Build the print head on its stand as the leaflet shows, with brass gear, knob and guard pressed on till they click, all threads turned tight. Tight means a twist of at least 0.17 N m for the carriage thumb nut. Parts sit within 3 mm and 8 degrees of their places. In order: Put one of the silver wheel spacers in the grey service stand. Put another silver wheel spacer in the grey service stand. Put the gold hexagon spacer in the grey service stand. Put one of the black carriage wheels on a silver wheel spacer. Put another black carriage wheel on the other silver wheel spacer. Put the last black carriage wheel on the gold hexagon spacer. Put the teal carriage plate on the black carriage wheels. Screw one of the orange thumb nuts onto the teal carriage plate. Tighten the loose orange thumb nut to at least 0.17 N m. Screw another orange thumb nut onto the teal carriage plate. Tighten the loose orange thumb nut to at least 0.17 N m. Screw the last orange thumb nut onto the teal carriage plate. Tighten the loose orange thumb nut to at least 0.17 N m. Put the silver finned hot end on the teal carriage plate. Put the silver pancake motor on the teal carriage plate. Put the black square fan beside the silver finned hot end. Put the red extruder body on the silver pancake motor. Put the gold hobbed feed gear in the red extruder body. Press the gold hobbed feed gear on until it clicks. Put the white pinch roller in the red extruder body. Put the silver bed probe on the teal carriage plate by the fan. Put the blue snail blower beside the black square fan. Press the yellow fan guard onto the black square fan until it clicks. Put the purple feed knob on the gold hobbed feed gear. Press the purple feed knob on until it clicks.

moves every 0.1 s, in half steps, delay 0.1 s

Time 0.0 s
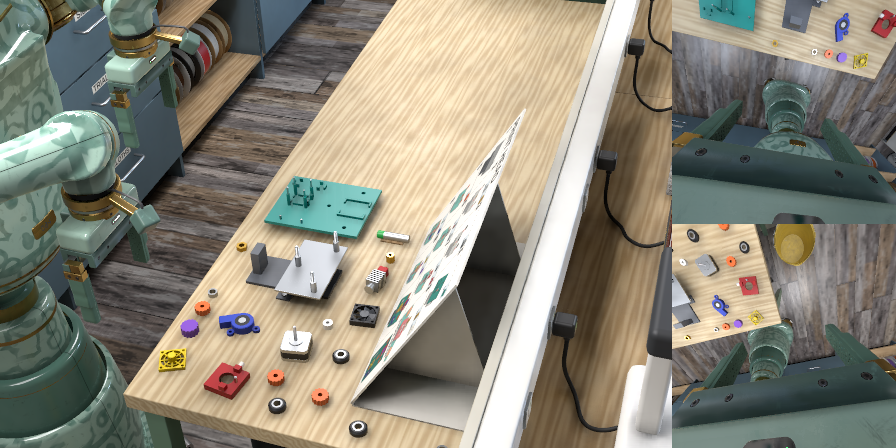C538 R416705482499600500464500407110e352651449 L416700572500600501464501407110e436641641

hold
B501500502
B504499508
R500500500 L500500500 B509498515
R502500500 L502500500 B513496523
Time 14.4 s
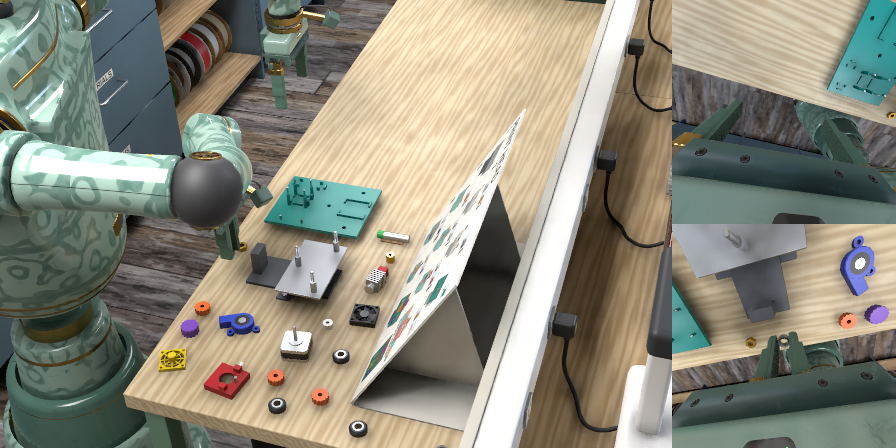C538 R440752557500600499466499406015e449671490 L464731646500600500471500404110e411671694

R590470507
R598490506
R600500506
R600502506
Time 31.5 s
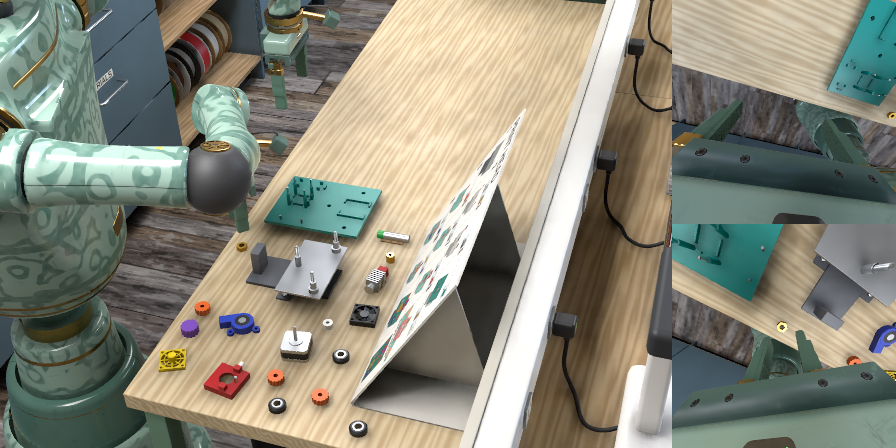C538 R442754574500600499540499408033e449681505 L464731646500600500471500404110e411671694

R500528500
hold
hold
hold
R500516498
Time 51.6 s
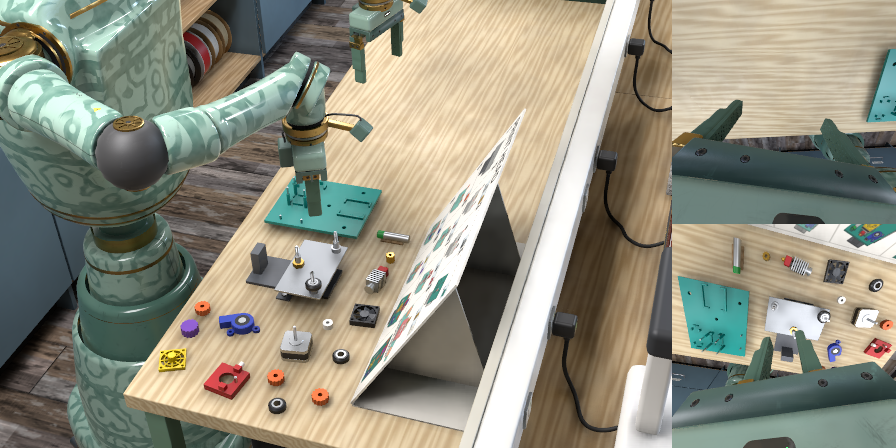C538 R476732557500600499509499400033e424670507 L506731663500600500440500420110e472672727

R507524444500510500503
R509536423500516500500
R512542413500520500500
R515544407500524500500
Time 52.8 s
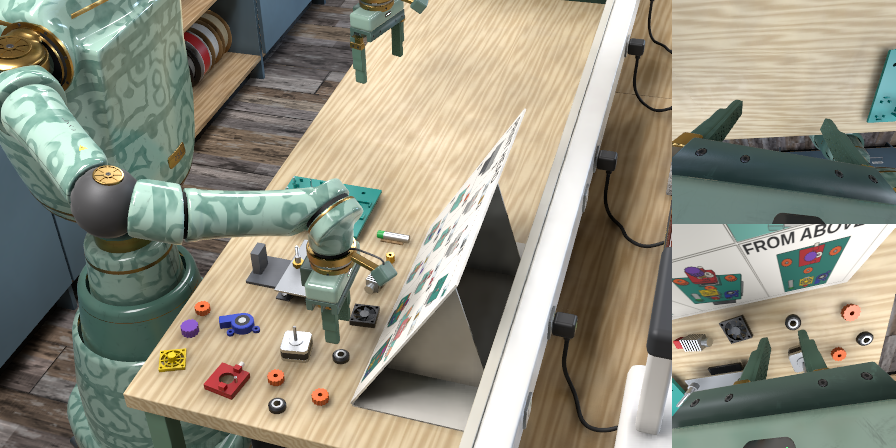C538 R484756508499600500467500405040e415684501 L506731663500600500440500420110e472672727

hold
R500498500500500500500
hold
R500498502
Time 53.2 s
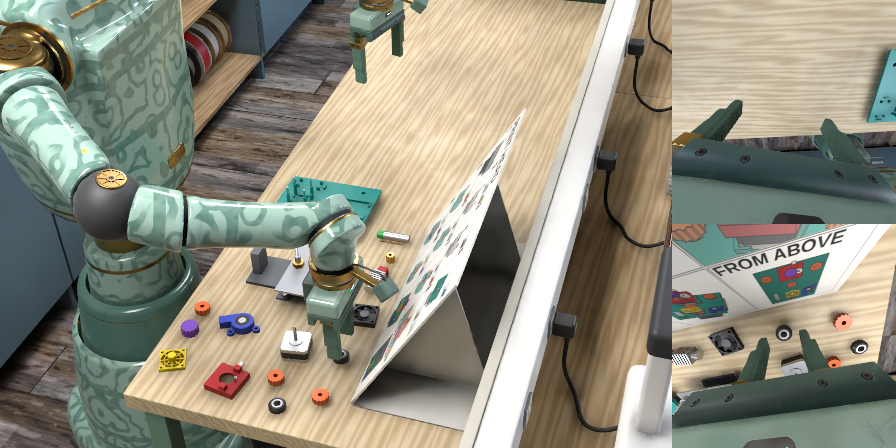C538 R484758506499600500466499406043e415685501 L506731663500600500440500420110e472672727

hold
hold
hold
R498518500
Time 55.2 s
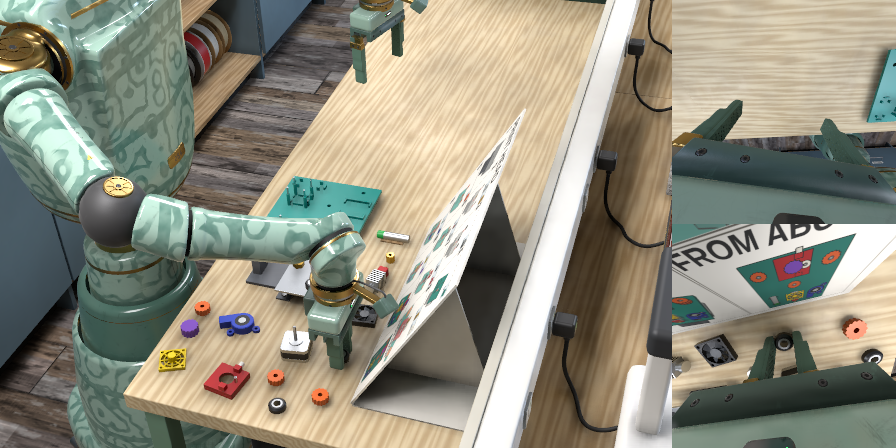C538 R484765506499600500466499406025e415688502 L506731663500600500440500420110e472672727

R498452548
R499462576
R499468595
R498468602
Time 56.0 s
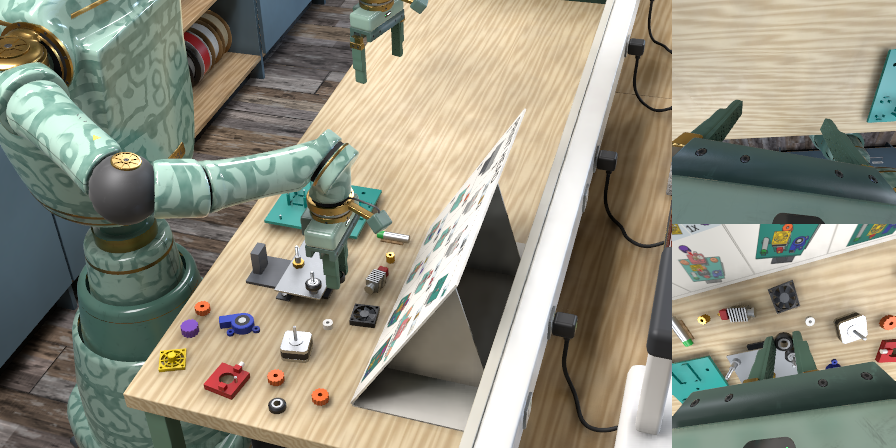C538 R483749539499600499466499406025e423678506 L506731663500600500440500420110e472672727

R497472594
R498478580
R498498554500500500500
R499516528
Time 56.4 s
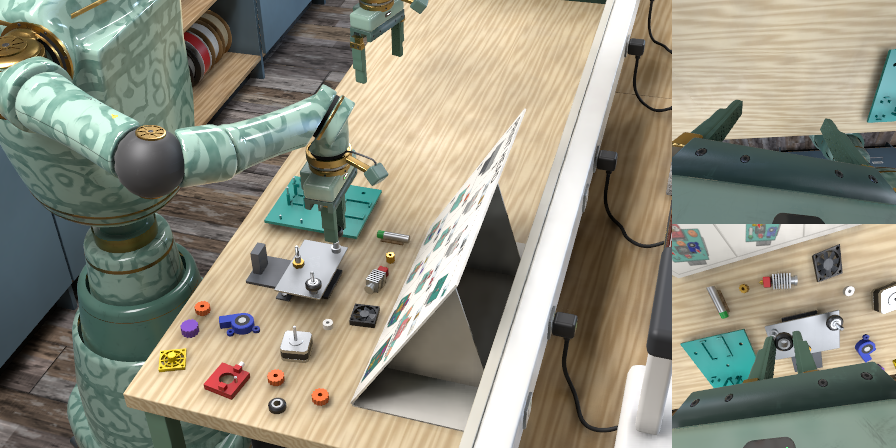C538 R483745557499600499466499406025e429676512 L506731663500600500440500420110e472672727

R499518510
hold
hold
hold
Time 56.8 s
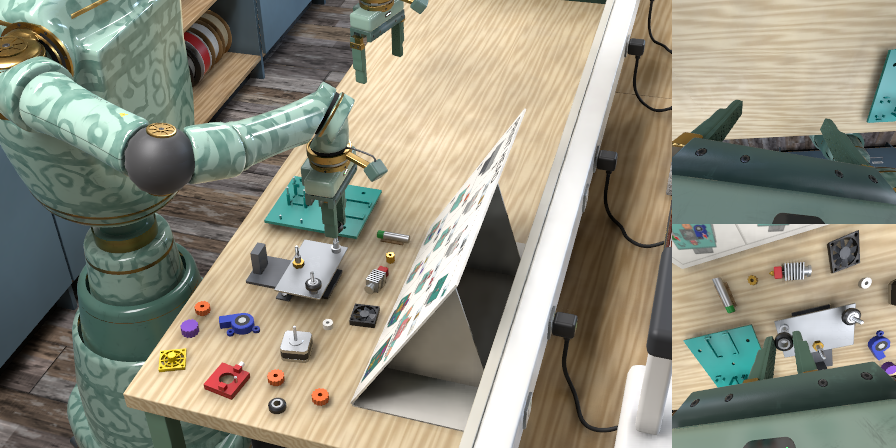C538 R483747560499600499466499406025e431677514 L506731663500600500440500420110e472672727

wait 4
R498500500
R498502500
R496504500
R498508500
R498510500
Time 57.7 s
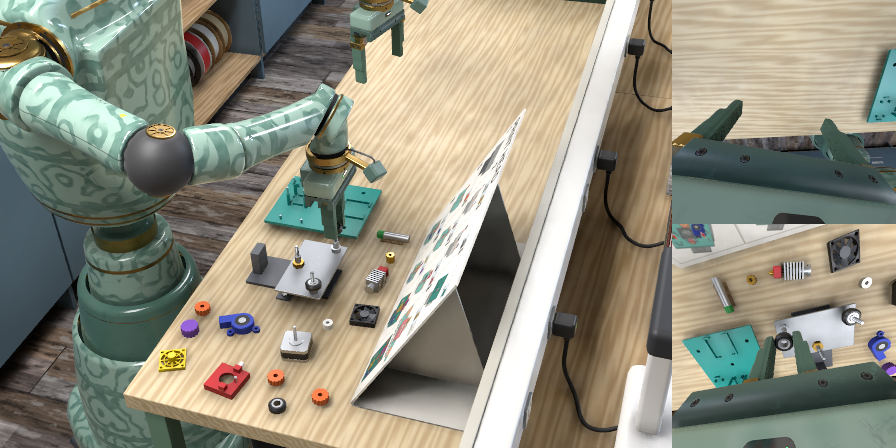C538 R483748560499600499466499406025e430677514 L506731663500600500440500420110e472672727

R500510500
R500510500
R500510500
R498510500
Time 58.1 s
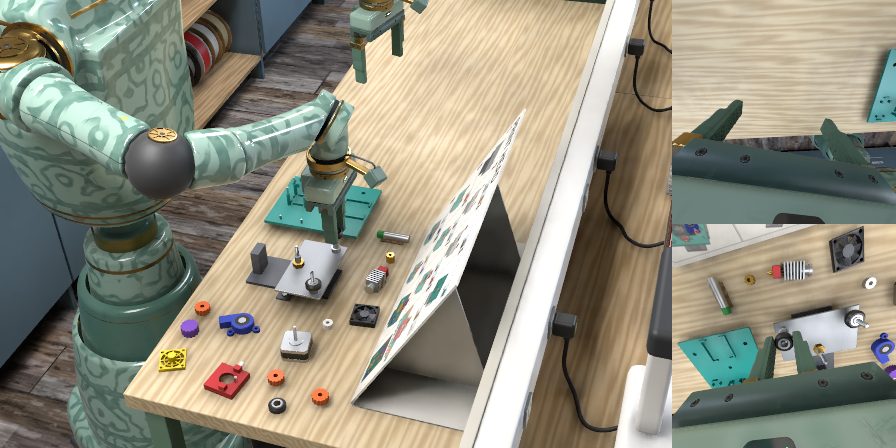C538 R483750560499600499466499406025e430679514 L506731663500600500440500420110e472672727

R498510500
R498510500
R500510500
R500510500
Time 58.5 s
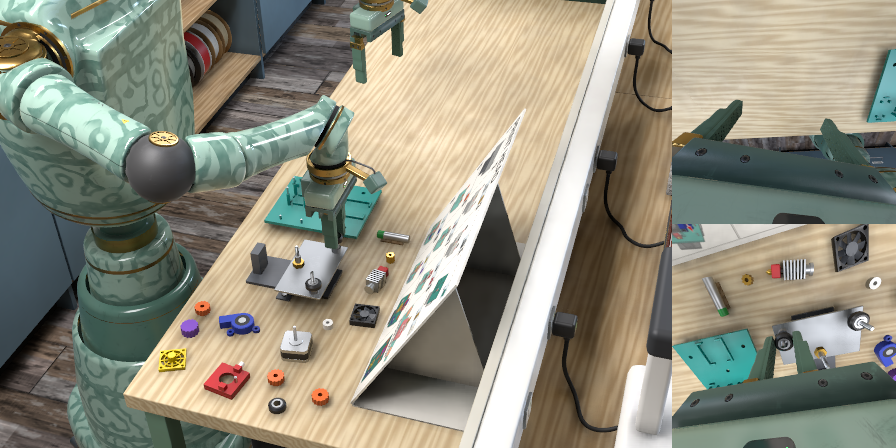C538 R483753560499600499466499406025e430680514 L506731663500600500440500420110e472672727

R500512500
R500500500
hold
hold
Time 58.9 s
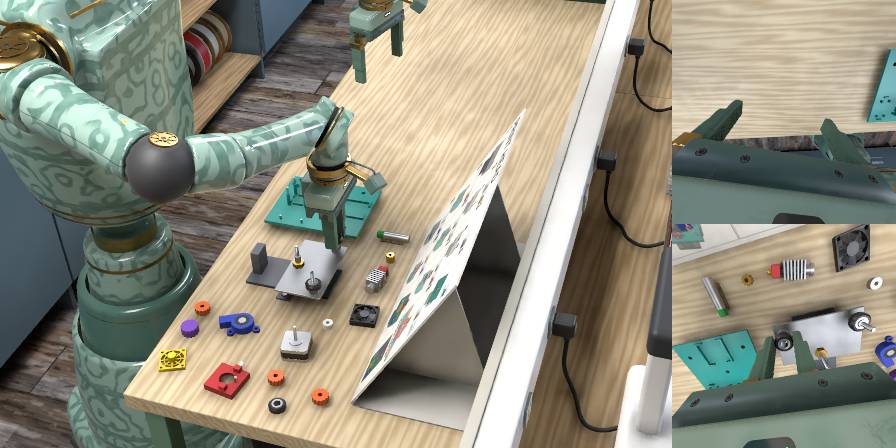C538 R483753560499600499466499406025e430681514 L506731663500600500440500420110e472672727

R498498500
hold
hold
hold
R498500502
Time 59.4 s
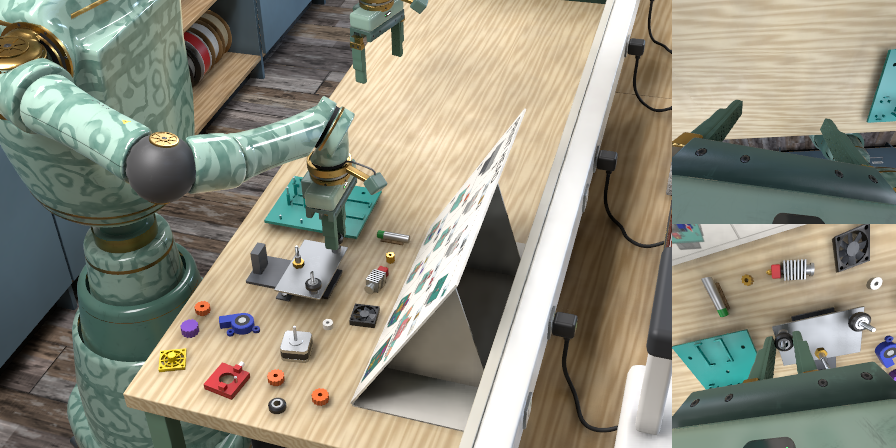C538 R483753560499600499466499406025e430681514 L506731663500600500440500420110e472672727

hold
R500502502
R500504502
R498504502
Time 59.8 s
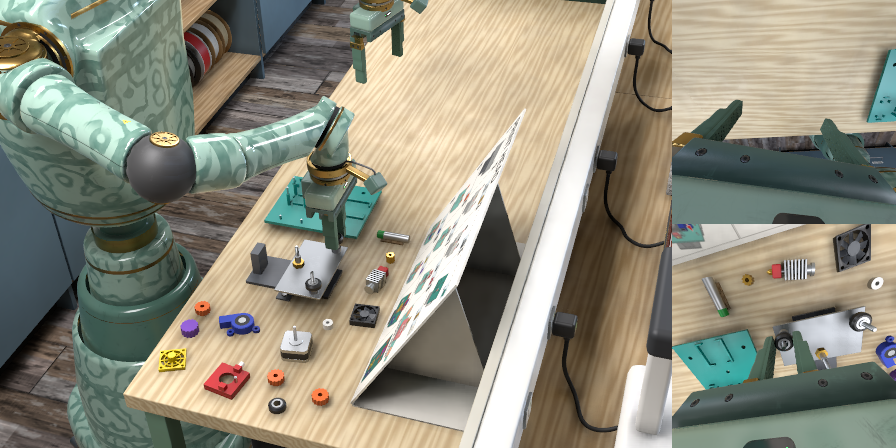C538 R483753560499600499466499406025e430681515 L506731663500600500440500420110e472672727

R498504500
R498506500
R498508500
R498510500
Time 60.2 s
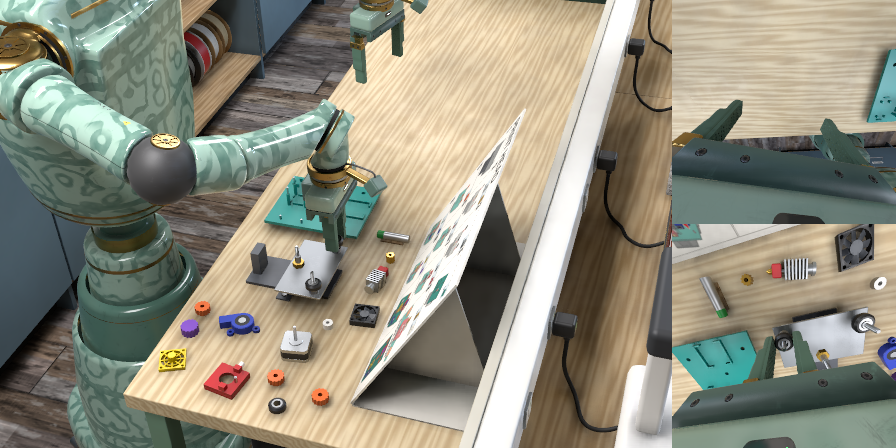C538 R483755560499600499466499406025e430682515 L506731663500600500440500420110e472672727

R498508500
hold
hold
R498500500500500500510
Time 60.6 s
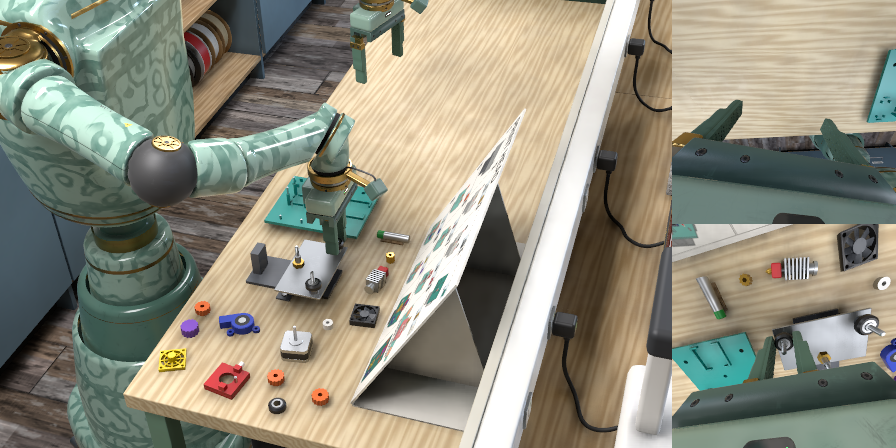C538 R483756560499600499466499406025e430682515 L506731663500600500440500420110e472672727

R498500500500500500507
hold
R500498500
hold
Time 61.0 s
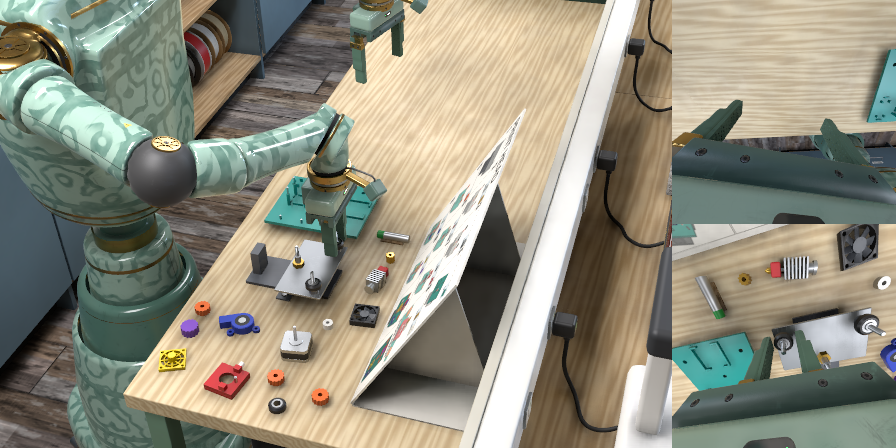C538 R483756560499600499466499406032e430682515 L506731663500600500440500420110e472672727

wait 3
R498468498
R497438492
R490432465
R480446435500500500503
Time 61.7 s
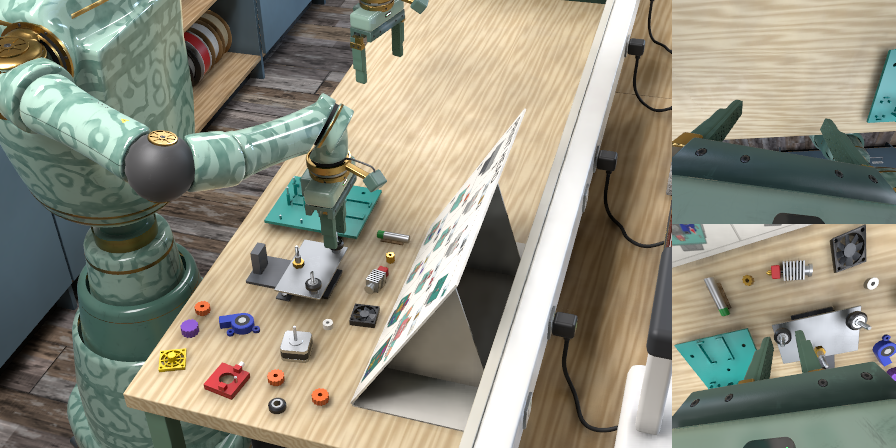C538 R482748559500600499466499406032e428676511 L506731663500600500440500420110e472672727

R472474410
R470500398
R468512395
R470514396
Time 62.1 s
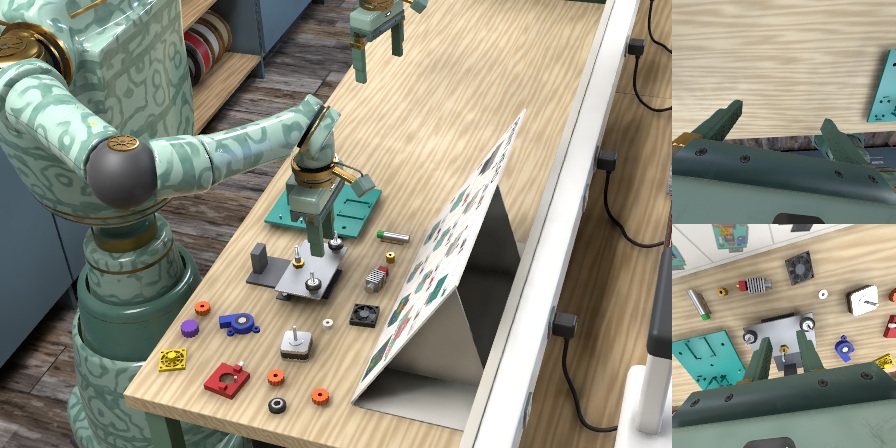C538 R477744539500600499466499406035e415675500 L506731663500600500440500420110e472672727

R470512394
R468514393500500502504
R468514393
R470512394
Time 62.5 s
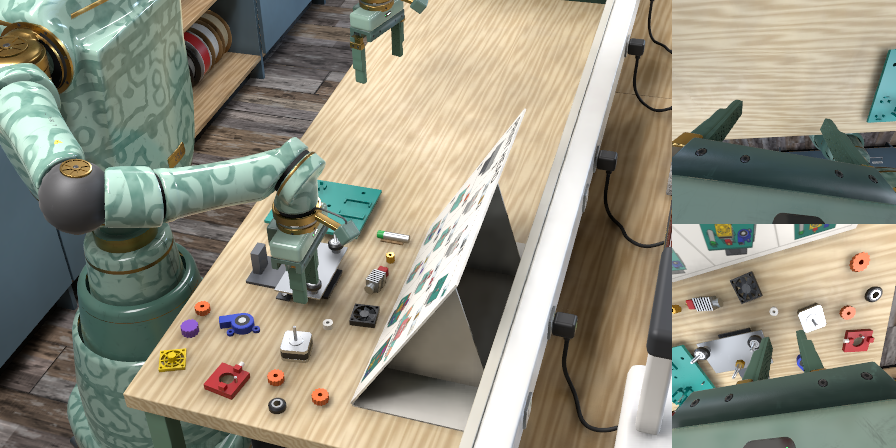C538 R471746520499600500466500406039e406677494 L506731663500600500440500420110e472672727

R470512396
R470514396498500500503
R470516400
R473520408
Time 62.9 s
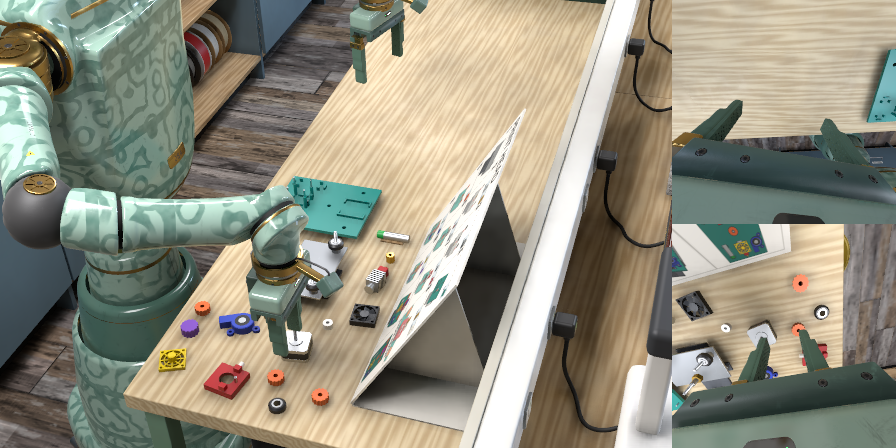C538 R464750494499600500466499406042e394679490 L506731663500600500440500420110e472672727

R481532439
R491542471
R499530492
R500510498
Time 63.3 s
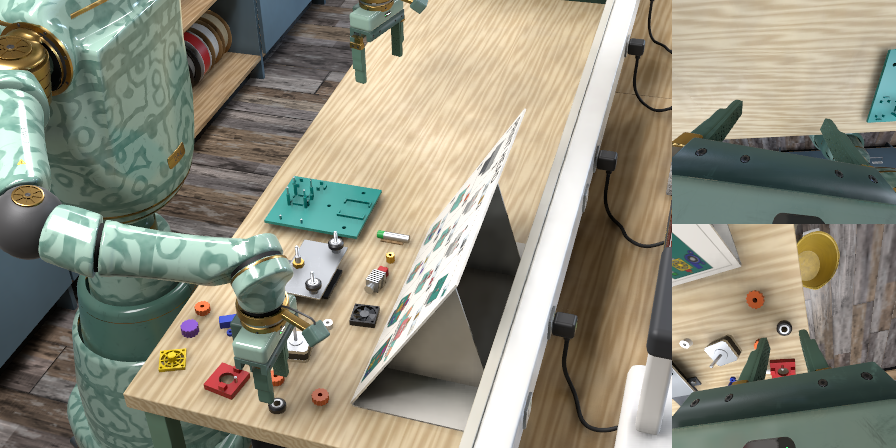C538 R461757483499600500466499406042e393682490 L506731663500600500440500420110e472672727

hold
hold
hold
hold
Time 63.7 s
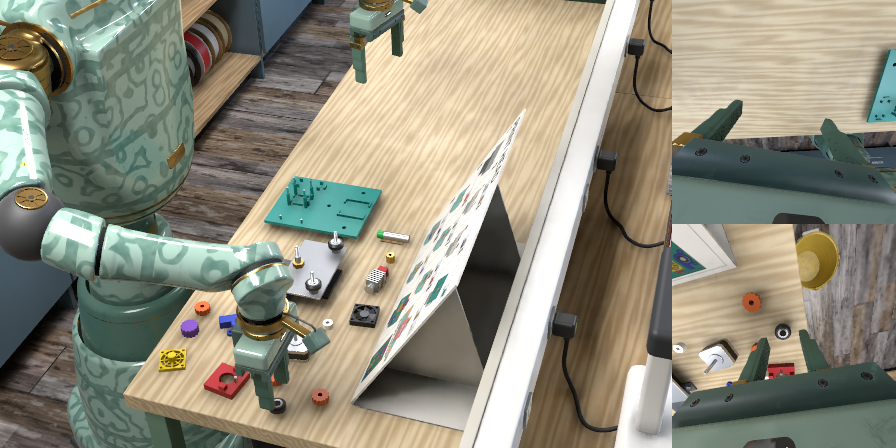C538 R461758483499600499466499406042e392682490 L506731663500600500440500420110e472672727

R500498502
hold
R500498502
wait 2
R500518500
R500536500
R500540502
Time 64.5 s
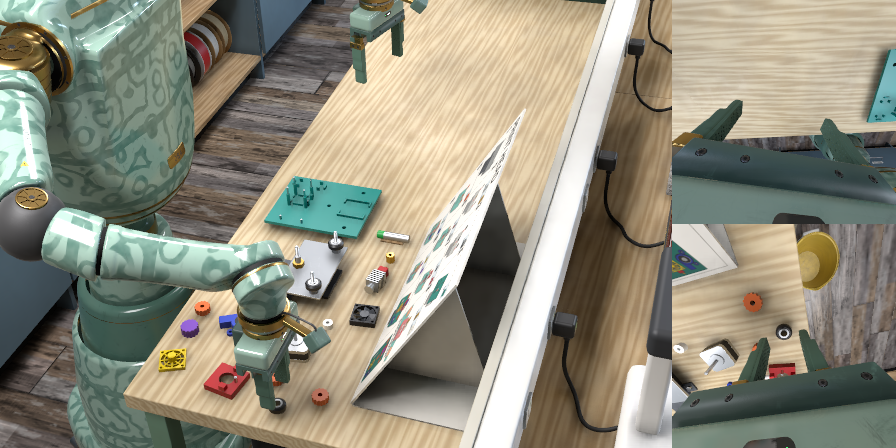C538 R461760483499600499466499406042e393684490 L506731663500600500440500420110e472672727

R498530500
R498514500
hold
R500500500500500498500
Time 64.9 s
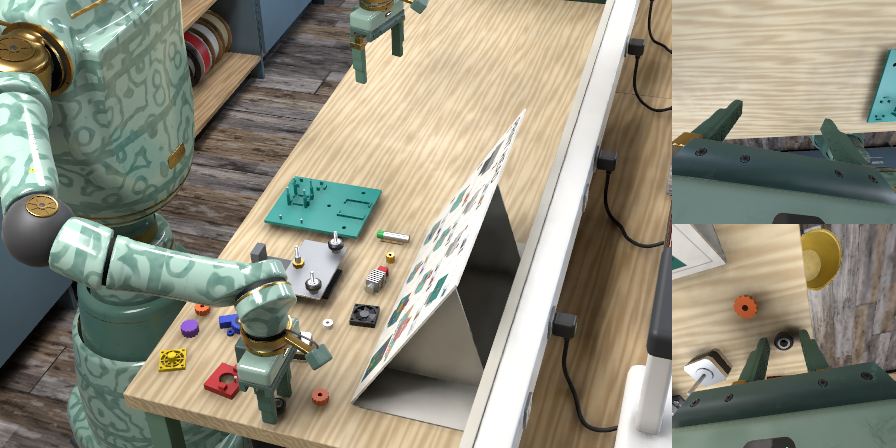C538 R461765483499600500466499406042e394686491 L506731663500600500440500420110e472672727

R500500500500500498478
hold
hold
hold
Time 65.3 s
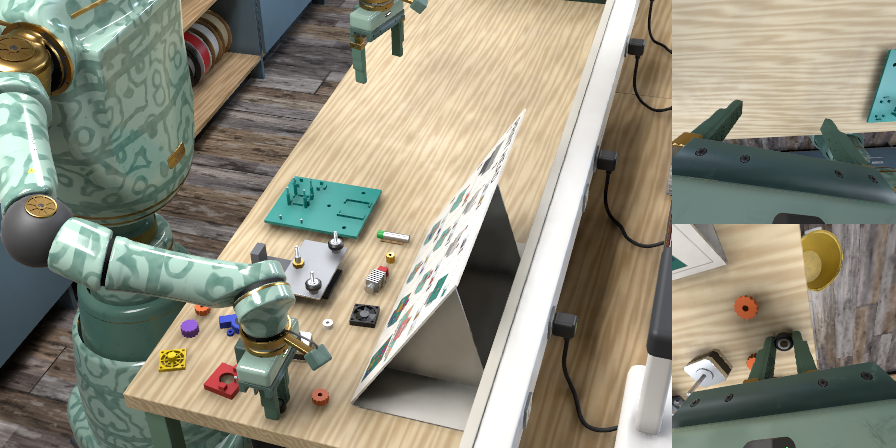C538 R461765483499600500466500406024e394686491 L506731663500600500440500420110e472672727

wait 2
R500476502
R500452504
R500432516
R502426534e493464493
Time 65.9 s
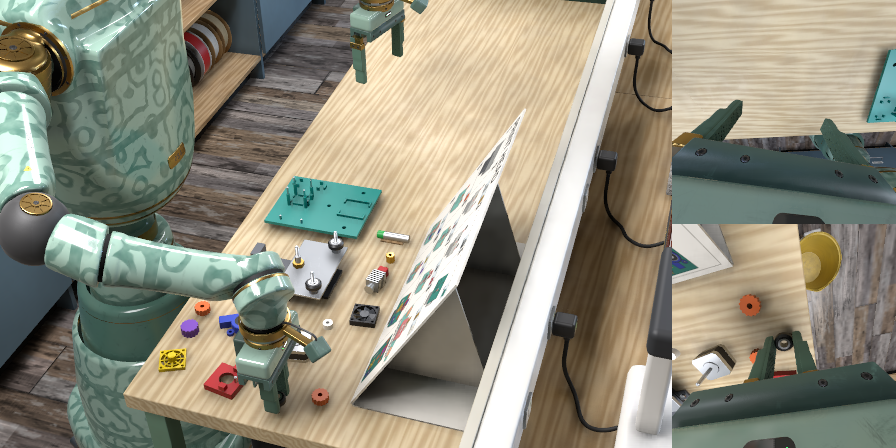C538 R461759484500600499466499406024e392682489 L506731663500600500440500420110e472672727

R505442561e502468496
R508464586
R508482598
R508490602
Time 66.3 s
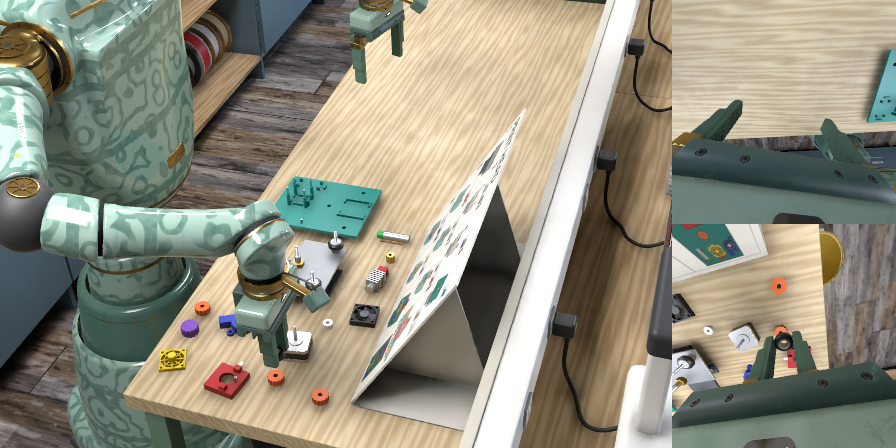C538 R463748498500600499466499406024e393677489 L506731663500600500440500420110e472672727

R508496604
R510496604
R510494602
R508494602
